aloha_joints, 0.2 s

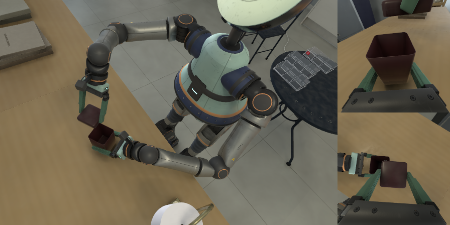R joints 83 29 -61 88 -109 91 25, 565 -101 157, 39 23 -89, 48 -88 -2, 73. L joints 43 18 -45 86 -114 45 -26, 572 -49 38, 45 -79 -42, -87 -49 0, 70. Torso joints 374. Camera 630 304 804, -41 -35 -84, -80 59 14
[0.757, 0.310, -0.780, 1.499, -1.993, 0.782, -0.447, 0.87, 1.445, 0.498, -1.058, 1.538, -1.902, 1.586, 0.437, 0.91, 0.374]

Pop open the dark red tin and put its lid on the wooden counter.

[0.756, 0.310, -0.780, 1.497, -1.992, 0.781, -0.449, 0.75, 1.402, 0.622, -1.033, 1.577, -1.871, 1.566, 0.354, 0.79, 0.373]
